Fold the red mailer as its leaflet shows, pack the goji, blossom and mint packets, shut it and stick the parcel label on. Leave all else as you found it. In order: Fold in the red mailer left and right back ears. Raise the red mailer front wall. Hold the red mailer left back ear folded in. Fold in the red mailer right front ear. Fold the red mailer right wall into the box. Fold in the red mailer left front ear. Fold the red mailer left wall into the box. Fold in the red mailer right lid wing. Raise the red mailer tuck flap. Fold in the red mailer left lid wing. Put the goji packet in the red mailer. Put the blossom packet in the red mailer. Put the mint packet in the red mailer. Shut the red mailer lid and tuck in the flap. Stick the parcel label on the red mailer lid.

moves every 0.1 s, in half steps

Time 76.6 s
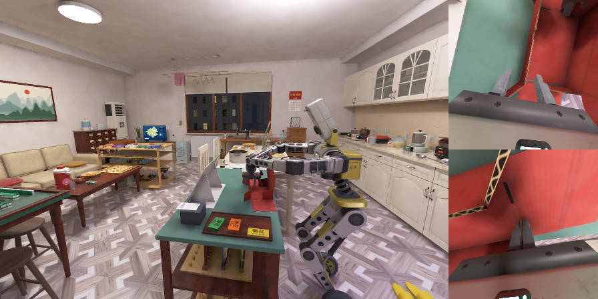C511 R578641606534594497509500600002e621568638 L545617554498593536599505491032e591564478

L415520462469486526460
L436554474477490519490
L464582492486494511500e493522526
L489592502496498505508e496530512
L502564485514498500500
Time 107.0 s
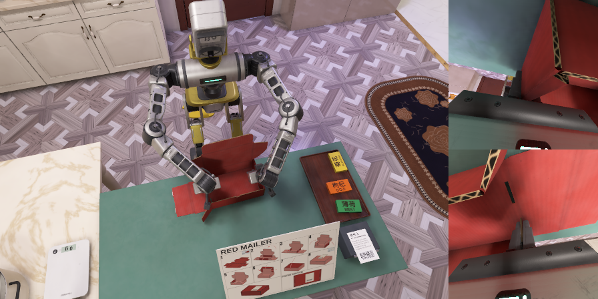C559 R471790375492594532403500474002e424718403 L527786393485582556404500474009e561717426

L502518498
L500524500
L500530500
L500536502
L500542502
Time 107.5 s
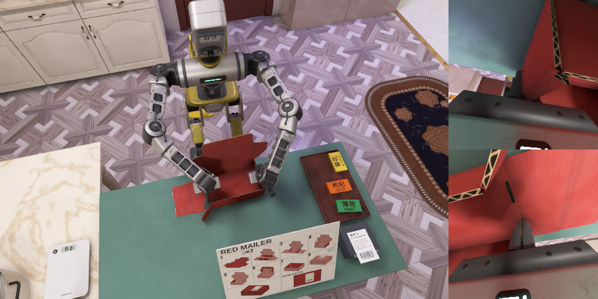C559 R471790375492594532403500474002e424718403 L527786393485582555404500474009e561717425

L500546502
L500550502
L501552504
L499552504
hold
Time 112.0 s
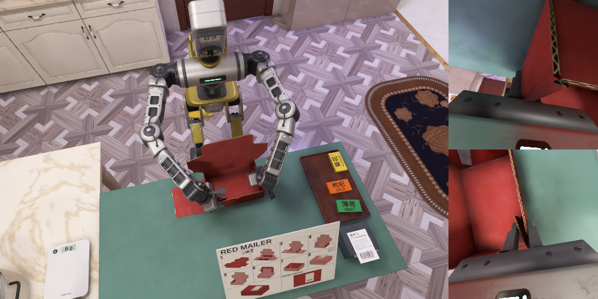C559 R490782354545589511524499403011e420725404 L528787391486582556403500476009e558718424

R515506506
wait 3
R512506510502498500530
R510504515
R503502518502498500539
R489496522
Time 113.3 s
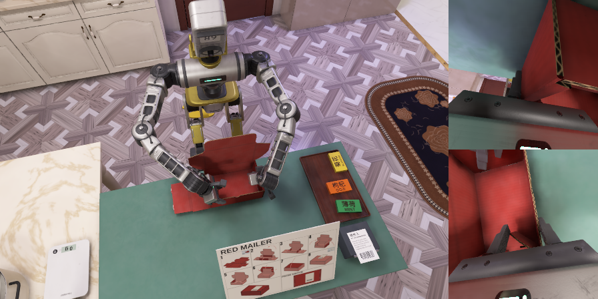C559 R490778361545589511525500403059e413721404 L528787391485582555403498477009e558719425

R465456493507534509490
R440486491511556517486
R428504491513566520500 L505530503
R428506493516566522491
R430506491514566522500
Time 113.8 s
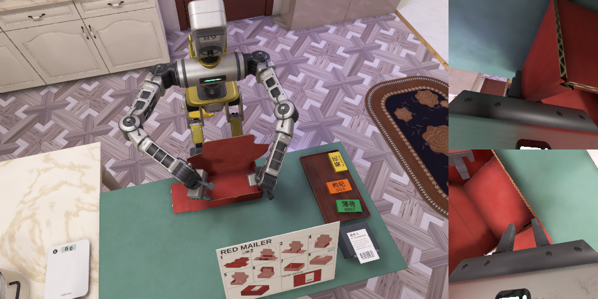C559 R475770359535594500476509403034e402713407 L527787390487582555403499477009e557719424

R430506491513566520492e473470510
R430506491513566520500 L505530505504494499500
R430504493513566520492
R430504493514566522500
R428506495514566522492
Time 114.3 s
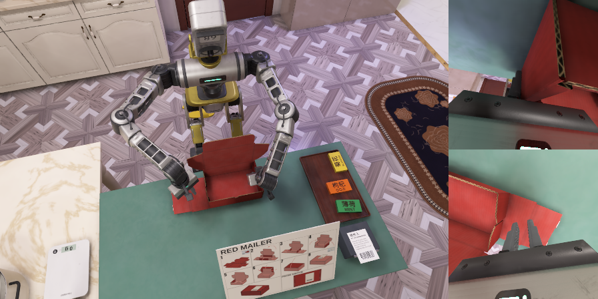C559 R456770358515599496423509436018e396707409 L527787390486582555403499477009e557719424

R425510497511566521500
R417522501509558519496
R410546508508538513500
R417572513505518505495
R440592515e462530518
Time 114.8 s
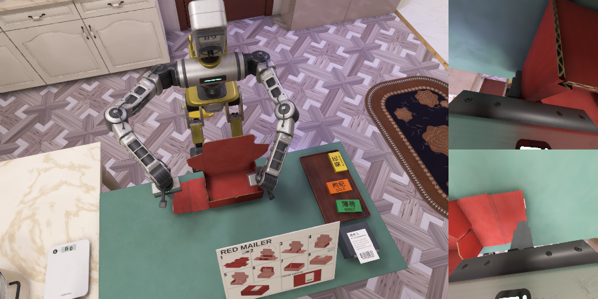C559 R433780360500600500403500475000e388709413 L527787390486582555403499477009e557719424

R465586511
R487550506
R498516500
hold
hold
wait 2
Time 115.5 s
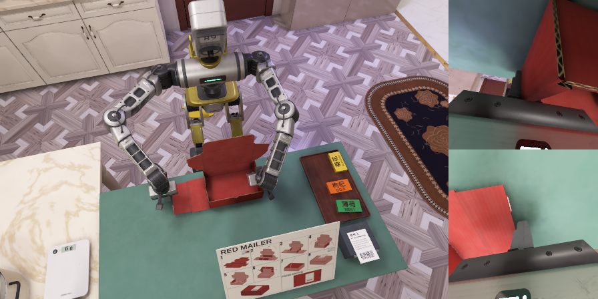C559 R428791362500600500403500475000e385713414 L527787390486582555403499477009e557719424

R503502495
hold
hold
hold
R501510506500506502500
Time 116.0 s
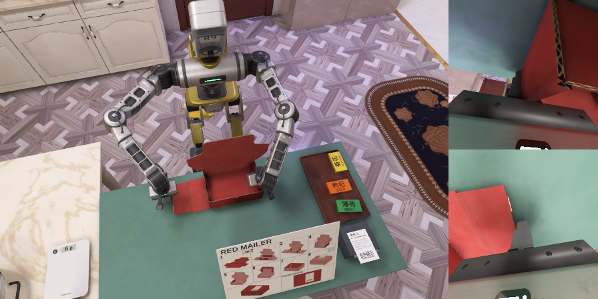C559 R429791362500600500403500475000e385713414 L527787390486582555403499477009e557719424

R502516514500510502500
R508514513
R518510509
R524510509
R528508508504500497500
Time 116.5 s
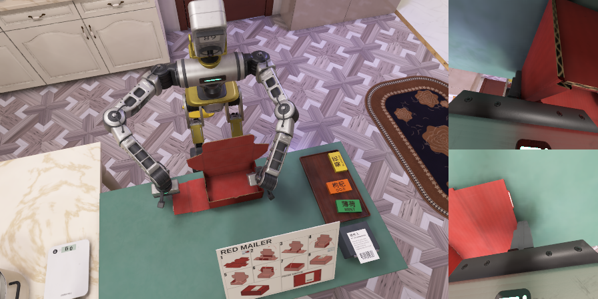C559 R430792364499600499402499480000e385713414 L527787390486582555403499477009e557719424

R525502506505500491500
R525496506505498481500
R523490505509498464500
R523488503511498452500
R521492503512498448500
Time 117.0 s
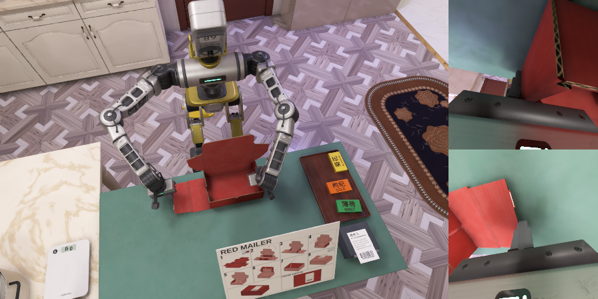C559 R432790364520598504404520480000e380716417 L528787391487582556403500477009e557719424

R523496503512498446500
R527496504512500448500 L501530504
R533494505511500452500
R539486506508498458500
R544476509507498467500
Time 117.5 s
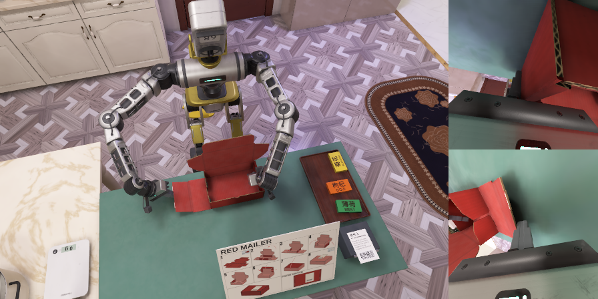C559 R437787366561578513424562483000e376724421 L528787391487582555403500477009e557719424

R535458505509496478500
R531444507512492488510
R538438508515488494500
R542442510518484497525
R548452511518484501500
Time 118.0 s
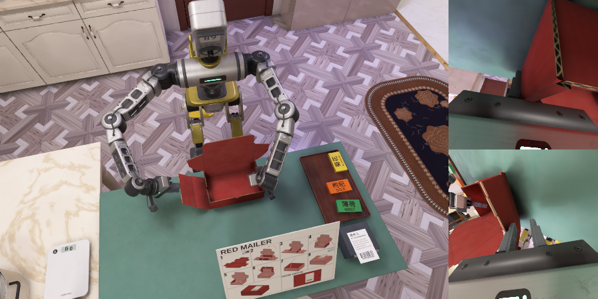C559 R446772368565570528430570485028e380722418 L528787391487582555403500477009e557719424

R554462512519482503520e550480468
R557472514517482504500
R561482513516484502518
R565494514516486502500
R565502514512486502500
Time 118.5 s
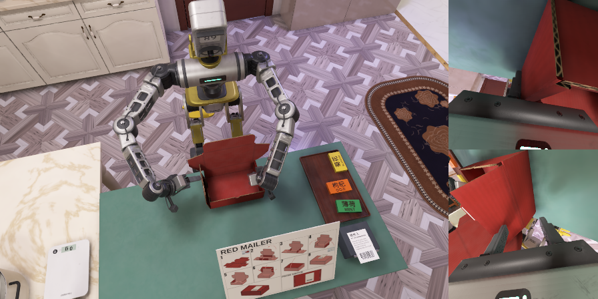C559 R462766372558566547431571486065e394720409 L528787391487582555403500477009e557719424

R542506508509492503500
R514506502
R502504498500500500500
R502504498
R506504497502498500509
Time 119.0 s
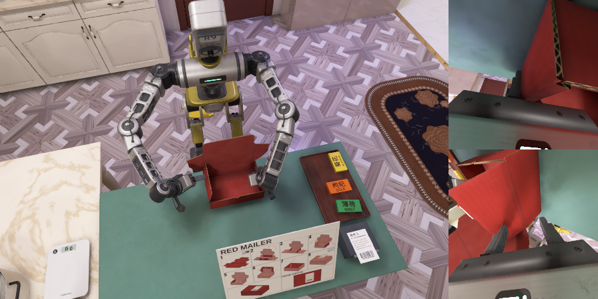C559 R465766373556566550431571485068e399721408 L528787391487582555403500477009e557719424

R527506502508494497500
R548508507512488496500
R544512507507488509500
R531516505503492522500
R521518505502494528500
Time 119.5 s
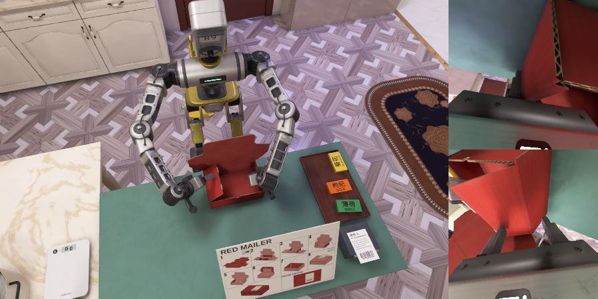C559 R474769375547566559426566484074e411722405 L528787391487582555403500477009e558719424

R521520505501494530500
R517522504497496535500
R510524502496498537500
R509522503494498537500
R507524503494498537493
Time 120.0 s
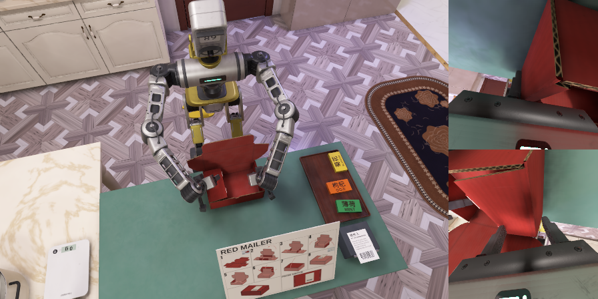C559 R477774377521579557410539480074e423719403 L528787390487582555403500477009e557719424

R504524501495500535500
R500524500495500533489
R498524500495500533500
R496524501497500533485
R494530499498498529500
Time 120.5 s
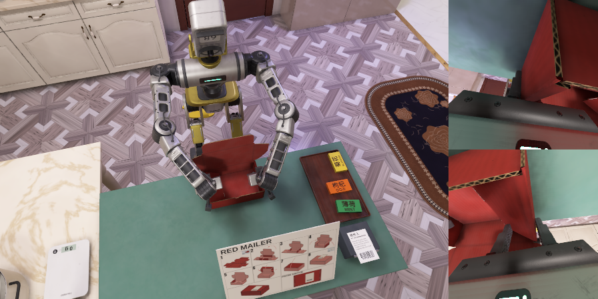C559 R476779378496584554403509479049e434718404 L528787390487582555403500477009e557719424

R492538501500498524487
R488538502502500516500
R492534503505500505490
R488524500506500501485
R490516500506498499490
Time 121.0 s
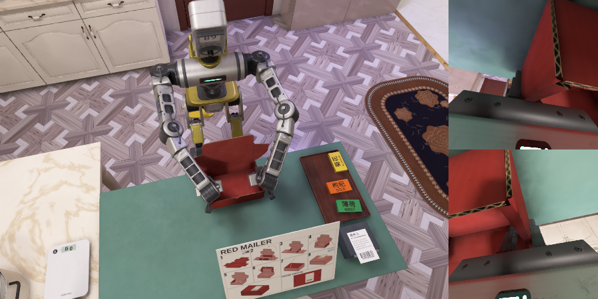C559 R473784378488582555402500479024e440722405 L528787390487582555403500477009e557719424

R488516498504500499490
R486516498503500504490
R488514498501500506490
R488512498501500506490
R490510498501500506490
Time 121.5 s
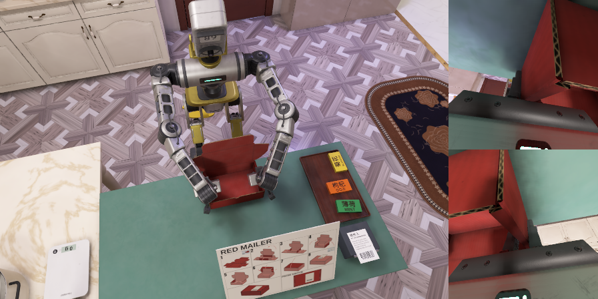C559 R472784378490582556402503479017e439723405 L528787390487582555403500477009e557719424

R492510499499500508491
R492510499499500508492
R494510499501500506494
R498510500501500504495
hold
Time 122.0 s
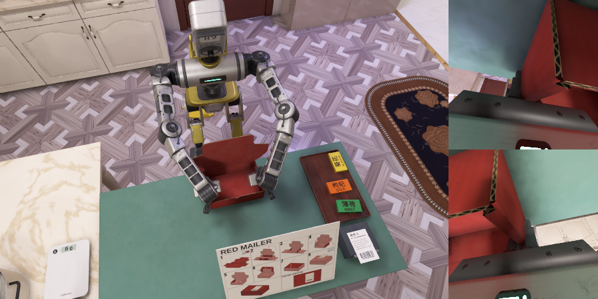C559 R471784378487582556402500478008e439722405 L528787390487582555403500477009e557719424

hold
R498520500502500500500
R498528500
R498536500
R498544500
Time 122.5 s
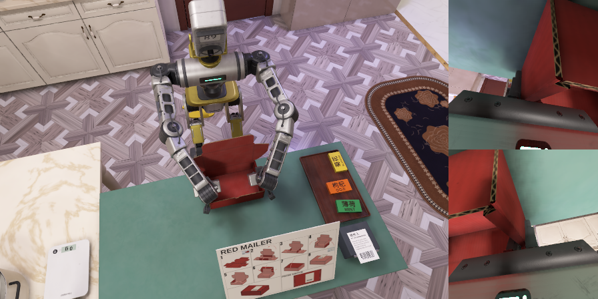C559 R471784378487582556402500478009e440723405 L528787390487582555403500477009e557719424

R498550502
R496554503
R497558505
R497560505
R497558505
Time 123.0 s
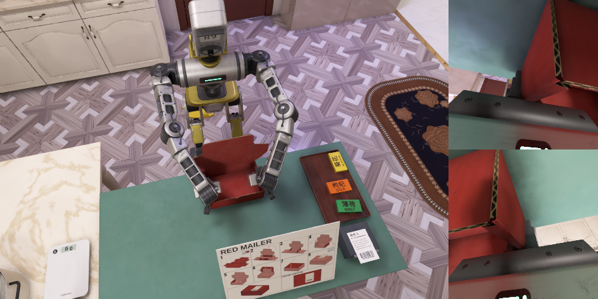C559 R471786377487582555402500478009e441724406 L528787391487582555403500477009e557719424

hold
R497550507
hold
hold
R497540507 L499518508504498501517
R497532505 L500498510504502501520
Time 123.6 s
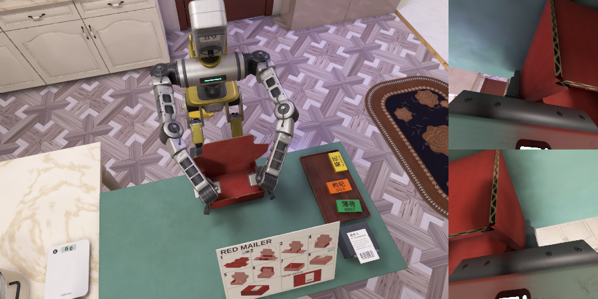C559 R471787377487583555402500478009e440724405 L528787391488582556403500478028e557719424

L502456502
R497530505 L508412489503494504500
L523400490511470508500
L537416506525444516504
L547436515534430521500
